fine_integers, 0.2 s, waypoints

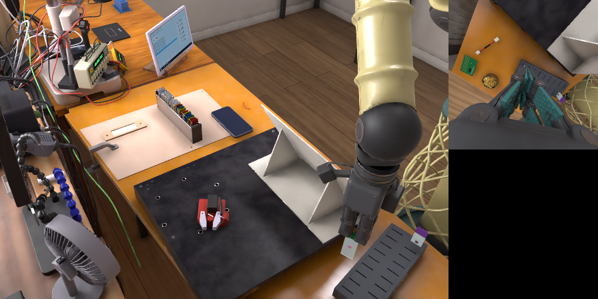R 693 -19 219, -1 0 -100, -96 -28 1, 0. Base. Camera 1157 195 824, -46 -59 -67, -78 62 -1
69345,-1861,21885,25099,-18828,-80,14,0,0,0

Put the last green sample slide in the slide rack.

73324,-3910,21846,25697,-18074,58,0,15,14,1
